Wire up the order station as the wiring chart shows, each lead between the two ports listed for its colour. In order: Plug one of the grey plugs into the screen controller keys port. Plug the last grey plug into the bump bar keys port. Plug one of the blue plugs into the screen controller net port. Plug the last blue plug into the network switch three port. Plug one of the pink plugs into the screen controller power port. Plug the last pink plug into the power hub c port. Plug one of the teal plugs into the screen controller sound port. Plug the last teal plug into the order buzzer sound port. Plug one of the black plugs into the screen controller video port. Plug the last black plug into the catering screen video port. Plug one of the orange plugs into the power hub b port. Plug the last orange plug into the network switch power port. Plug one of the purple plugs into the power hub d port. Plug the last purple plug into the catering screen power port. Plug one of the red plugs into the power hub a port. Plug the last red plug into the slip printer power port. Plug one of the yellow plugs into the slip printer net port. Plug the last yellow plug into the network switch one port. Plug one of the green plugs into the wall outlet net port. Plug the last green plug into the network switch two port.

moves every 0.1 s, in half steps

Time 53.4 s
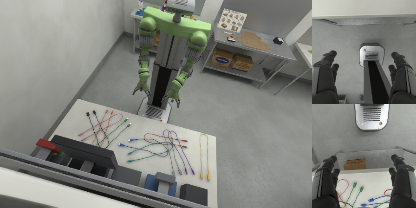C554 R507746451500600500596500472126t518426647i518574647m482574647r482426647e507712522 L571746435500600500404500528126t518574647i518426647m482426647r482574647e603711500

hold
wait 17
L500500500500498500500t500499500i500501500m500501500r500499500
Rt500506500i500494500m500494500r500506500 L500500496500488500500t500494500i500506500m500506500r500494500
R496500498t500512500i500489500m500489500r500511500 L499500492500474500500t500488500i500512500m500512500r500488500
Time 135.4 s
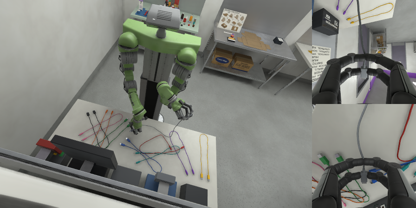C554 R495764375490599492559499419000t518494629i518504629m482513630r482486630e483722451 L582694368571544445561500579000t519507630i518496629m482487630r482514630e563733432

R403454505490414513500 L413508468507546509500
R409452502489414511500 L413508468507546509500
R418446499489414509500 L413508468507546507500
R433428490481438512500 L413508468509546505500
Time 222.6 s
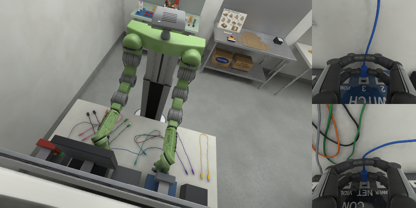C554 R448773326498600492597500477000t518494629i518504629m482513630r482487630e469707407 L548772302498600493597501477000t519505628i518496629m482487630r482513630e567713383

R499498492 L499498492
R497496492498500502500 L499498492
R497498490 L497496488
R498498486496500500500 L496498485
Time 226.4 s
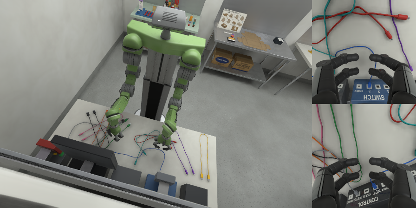C554 R464758357497599487571493430021t519481630i518519631m482519630r482481631e479718436 L549758342497599486597500477021t518518631i518481630m482481630r482519630e573725417

R545500543497558494500 L501496528502502500500
R529500527496538496500
R515500514500520498500
hold
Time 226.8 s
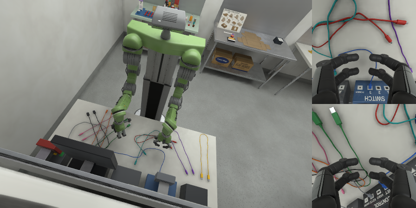C554 R469757362496599486552490415021t519481630i518519631m482519630r482481631e481721443 L549757344496599487597500476021t518518631i518481630m482481630r482519630e573725420

R500500502500500498500
hold
hold
hold
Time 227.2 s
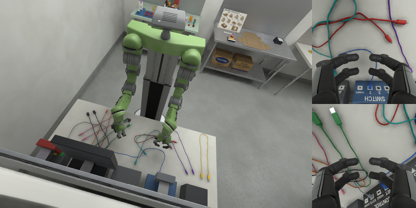C554 R469758362497599486552490415021t519481630i518519631m482519630r482481631e481721443 L549757344496599487597500476021t518518631i518481630m482481630r482519630e573725420

hold
hold
L500498504
L500498504
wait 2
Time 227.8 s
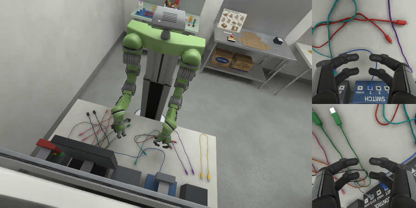C554 R469758362497599486552490415021t519481630i518519631m482519630r482481631e481721443 L549757344496599487597500476021t518518631i518481630m482481630r482519630e573725420

B500496500
B500484501
B500469501
R491500505 B499459502
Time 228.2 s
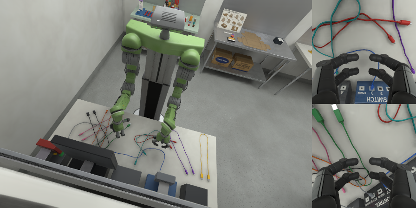C554 R465757363496599486553490415021t519481630i518519631m482519630r482481631e475721444 L545758345496599487597501476021t518518631i518481630m482481630r482519630e567725422

L485496506498500498500 B499457501
B499464501
B500479501
hold
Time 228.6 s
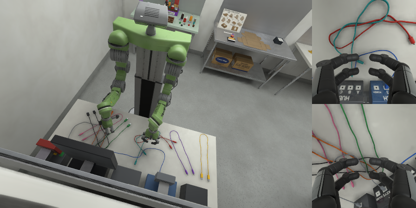C554 R447758368498599486553489416021t519481630i518519631m482519630r482481631e461721448 L527757350498599486597499476021t518518631i518481630m482481630r482519630e553726426

hold
hold
hold
hold
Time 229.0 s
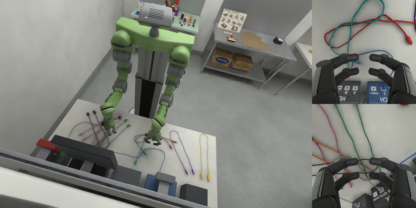C554 R452757366497599486553490416021t519481630i518519631m482519630r482481631e462721448 L532758349496599487597501477021t518518631i518481630m482481630r482519630e554726426

hold
hold
hold
hold
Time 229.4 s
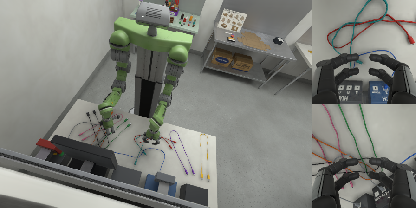C554 R449758367497599486553490416021t519481630i518519631m482519630r482481631e461721448 L529757349497599487597500476021t518518631i518481630m482481630r482519630e553725426

hold
R486502500500498500500i500501500 L502496498t500501500i500499500m500499500
R464506496502496500500 L501492492
R435514491506494499500 L504488484502500498500
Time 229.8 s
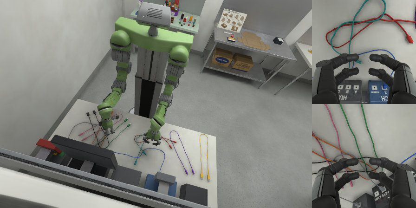C554 R447758366497599487554490416022t519481630i518519631m482519630r482481631e461721447 L530757348496599487597500476022t518519631i518481630m482481631r482519630e553725425

R409518486508492499500t500499500 L509486475504500498500
R391522482510490499500 L514482465506500499500
R385524481510490501500 L514480463506500499500
R383524481510490501500 L514478463504500498500
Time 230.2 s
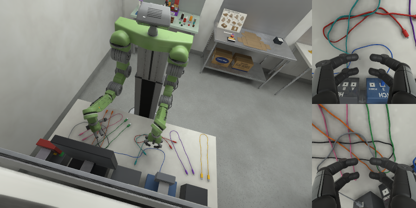C554 R425763363499600494559496420023t519481630i518520631m482519630r482481631e452718437 L533754342498600491597500476023t518519631i518480630m482480631r482519630e552720417

R389526484508490501500 L514476463504500498500
R419534489506492503500 L514478465
R456544495 L511482471504500500500
R486538500 L510486481e499474476
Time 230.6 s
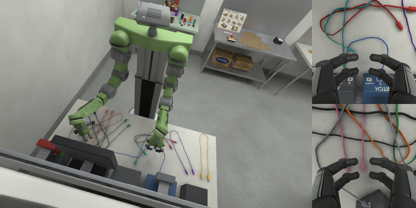C554 R408771360499600499564500423023t519480630i518520631m482519630r482481631e443716429 L535750334498600494597500476023t518519631i518480630m482480631r482519630e552715408

R500524502 L509490489
R504510502 L504494496500498498500
L502500502
L500498502500500500500
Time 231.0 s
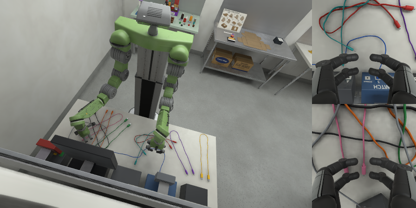C554 R408774360499600499564500423023t519480630i518520631m482519630r482481631e443717429 L536748332499600495597500477023t518519631i518480630m482480631r482519630e552712407

hold
hold
R500504502
R500512502500502500500
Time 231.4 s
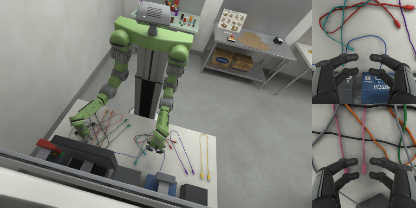C554 R407775360498600499564500423023t519480630i518520631m482519630r482481631e443717430 L536749332499600495597500477023t518519631i518480630m482480631r482519630e552712407

R500522502500504500500
R502528502500504500500
R502524502500504500500
R500516502
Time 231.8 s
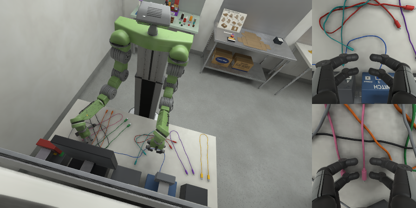C554 R407780360499600499561500421023t519480630i518520631m482519630r482481631e443719429 L536749332499600495597500477023t518519631i518480630m482480631r482519630e552712407

R500508500
hold
R502498502
hold
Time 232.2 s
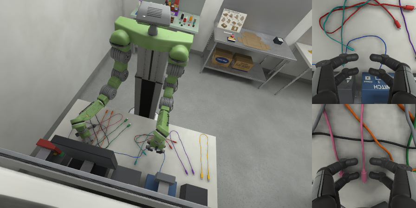C554 R407781360499600499561500421023t519480630i518519630m482519630r482481631e443719429 L536748332499600495597500477023t518519631i518480630m482480631r482519630e552712407

Rt500503500i500497500m500497500r500503500
Rt500505500i500495500m500495500r500505500
Rr500505500
Rt500504500i500495500m500495500r500505500
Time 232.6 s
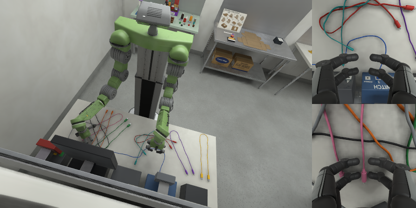C554 R407781360499600499561500421015t519485630i518516630m482515630r482485631e443719429 L536749332499600495597500477023t518519631i518480630m482480631r482519630e552712407

Rt500503500i500495500m500495500r500505500
Rt500503500i500495500m500495500r500505500
Rt500503500i500495500m500501500r500500499
Rt500503500i500495500m500501499r500500499
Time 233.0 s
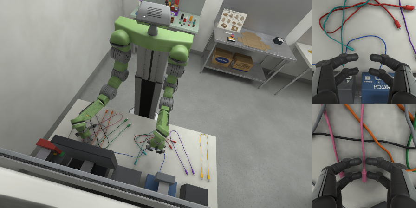C554 R407781360499600499561500421006t519488630i518510630m482513631r482488631e443719429 L536748332499600495597500477023t518519631i518480630m482480631r482519630e552712407

Rt500504500i500495500
Rt500504500i500495500
Rt500504500i500495500
Rt500505500i500494500
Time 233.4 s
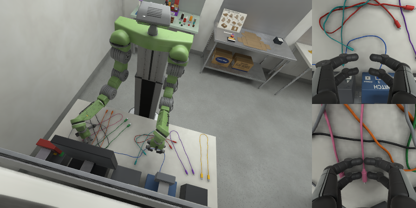C554 R407781360499600499561500421000t519491631i518507631m482514630r482487631e443719429 L536748332499600495597500477023t518519631i518480630m482480631r482519630e552712407

Rt500500499i500498499
Rt500510493i500485489m500485492r500515492
Rt500518484i500473476m500473481r500527480
Rt500524479i500467466m500468472r500533471
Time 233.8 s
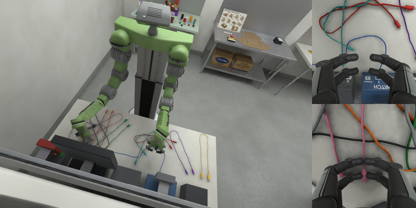C554 R407781360499600499561500421000t519493630i518506630m482511629r482489629e443719429 L536749332499600495597500477023t518519631i518480630m482480631r482519630e552712407

Ri500467468r500532472
R500488502t500520483i500470472
R502476502498502500500t499520484m500468473r500531473
R506452505496506504500
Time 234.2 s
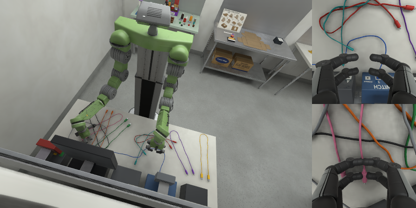C554 R407779360499600499561500421000t519495628i518503629m482511629r482490629e443719430 L536748332499600495597500477023t518519631i518480630m482480631r482519630e552712407

R513428511495512509500
R526400521487526523500t500520483i500469471
R541382529480540536500
R548372536481548544500
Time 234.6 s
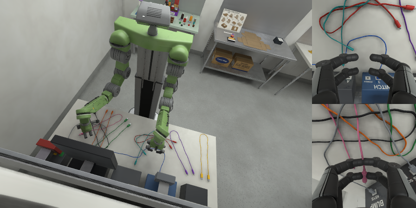C554 R411760363482598491546500411000t518495629i518504629m482511629r482490629e451719438 L536749332499600495597500477023t518519631i518480630m482480631r482519630e552712407

R549368534483548546500
R543368531485532547500
R537370530489514547500
R533370532490506549500
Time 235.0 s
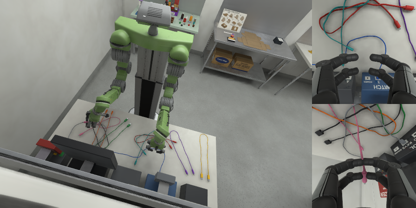C554 R420732370448585487524499403000t518495629i518504629m482511629r482490629e461716445 L536749332499600495597500477023t518519631i518480630m482480631r482519630e552712406

R531368532490502549500
R530366534490500549500e527488509
R530368534490500549500e526496501
R529370529489502549500e527498495
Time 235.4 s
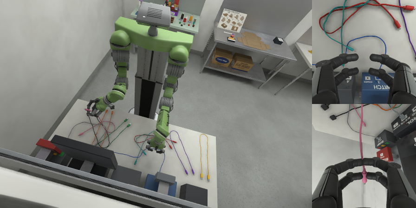C554 R425704376423560481524500403000t518495629i518504629m482511629r482490629e467713449 L536749333499600495597500477023t518519631i518480630m482480631r482519630e552712406

R525366527489502549500e526498485 Le500498498
R522366523491502541500e525488477
R514364518494502534500e527480459 Le500496500
R507360511495502526500e526464447
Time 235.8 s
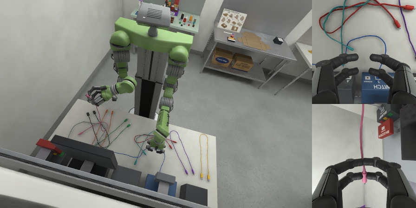C554 R429675380409534478523500403000t518495629i518504629m482511629r482490629e472710444 L536748332499600495597500477023t518519631i518480630m482480631r482519630e552712406

R501360506496500520500e526458430 Le500496500
R500360504496500518500e526448430
R500362502496500518500e523438438
R498360502496500518500
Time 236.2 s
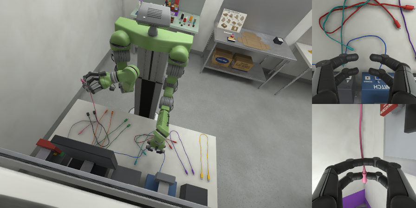C554 R429645381405522478523500403000t518495629i518504629m482511629r482490629e478699430 L536748332499600495597500477023t518519631i518480630m482480631r482519630e552711407

R498362502496500518500e521430440
R498372504496498516500
R498384502497498512500
R500406502
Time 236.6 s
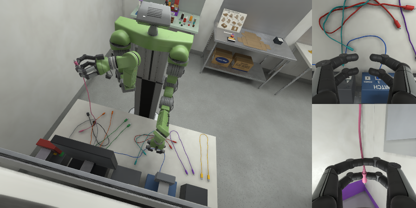C554 R429618381403513477523500403000t518495629i518504629m482511629r482490629e481683420 L536749332499600495597500477023t518519631i518480630m482480631r482519630e552711407

R500428504
R500446502500498504500
R500456502
R500466502
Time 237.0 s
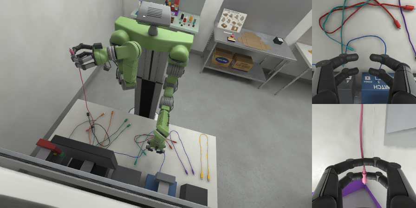C554 R429606381403511477523500403000t518495629i518504629m482511629r482490629e483672416 L536749332499600495597500477023t518519631i518480630m482480631r482519630e552711407

R500474504
R500476504
R500474504
R498466504500500502500
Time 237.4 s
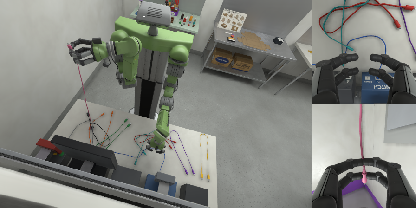C554 R429600381403511477523500403000t518495629i518504629m482511629r482490629e483668415 L536749332499600495597500477023t518519631i518480630m482480631r482519630e552711407

R498454504500500504500
R498426504497500508500
R498400502497500512500
R498390504496500516500
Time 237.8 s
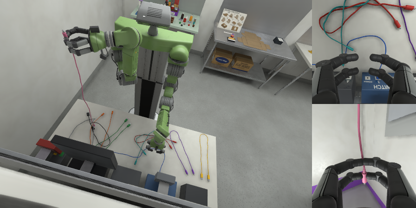C554 R428586380403506477523500403000t518495629i518504629m482511629r482490629e484656413 L536749332499600495597500477023t518519631i518480630m482480631r482519630e552711407

R498396504496498516500
R498420504497498512500
R498448504497498508500e495466508 Le500502498
R500476504
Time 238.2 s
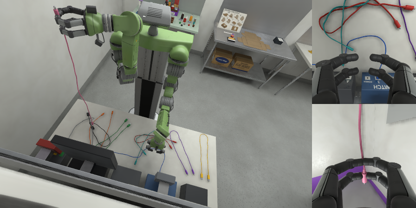C554 R428568380403498477523500403000t518495629i518504629m482511629r482490629e483644413 L536749332499600495597500477023t518519631i518480630m482480631r482519630e552711407

R500492504
hold
hold
hold
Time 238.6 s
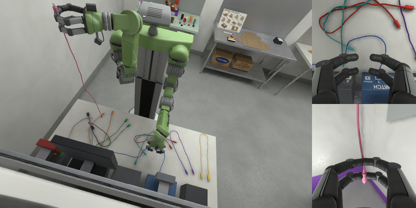C554 R428567380403497477523500403000t518495629i518504629m482511629r482490629e483644414 L536749332499600495597500477023t518519631i518480630m482480631r482519630e552711407

hold
hold
hold
hold
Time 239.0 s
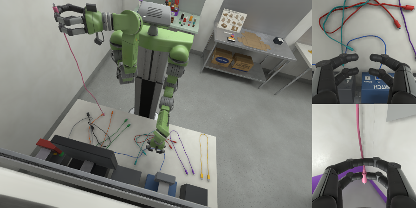C554 R428567380403497476524500403000t518495629i518504629m482511629r482490629e483644414 L536749332499600495597500477023t518519631i518480630m482480631r482519630e552711407

hold
hold
hold
hold
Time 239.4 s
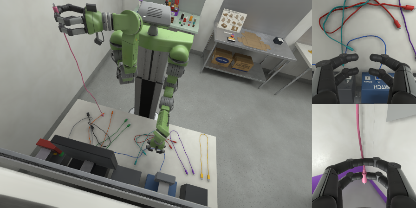C554 R428567380403497476524500403000t518495629i518504629m482511629r482490629e483644414 L536749332499600495597500477023t518519631i518480630m482480631r482519630e552711407

hold
hold
hold
hold
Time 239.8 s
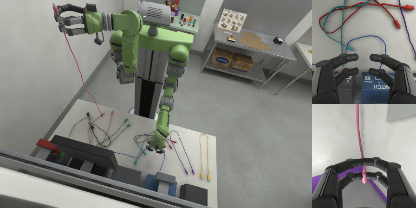C554 R428567380403497476524500403000t518494629i518504629m482511629r482490629e483644414 L536749332499600495597500477023t518519631i518480630m482480631r482519630e552711407

hold
hold
hold
hold
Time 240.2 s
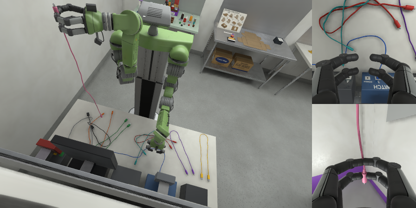C554 R428567380403497476524500403000t518495629i518504629m482511629r482490629e483644414 L536749332499600495597500477023t518519631i518480630m482480631r482519630e552711407

hold
hold
hold
hold
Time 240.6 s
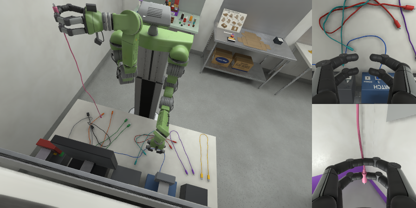C554 R428567380403497476524500403000t518495629i518504629m482511629r482490629e483644414 L536749332499600495597500477023t518519631i518480630m482480631r482519630e552711407

hold
hold
hold
hold
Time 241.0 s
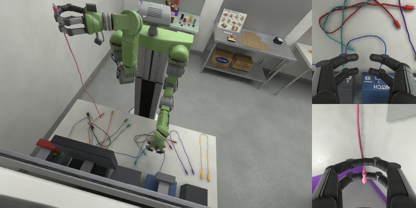C554 R428567380403497476524500403000t518495629i518504629m482511629r482490629e483644414 L536749332499600495597500477023t518519631i518480630m482480631r482519630e552711407

hold
hold
hold
hold
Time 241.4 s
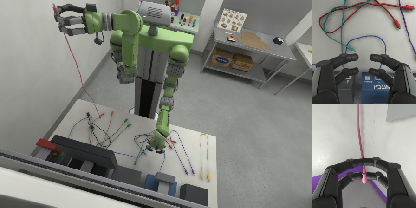C554 R428567380403497476524500403000t518495629i518504629m482511629r482490629e483644414 L536749332499600495597500477023t518519631i518480630m482480631r482519630e552711407

hold
hold
hold
hold
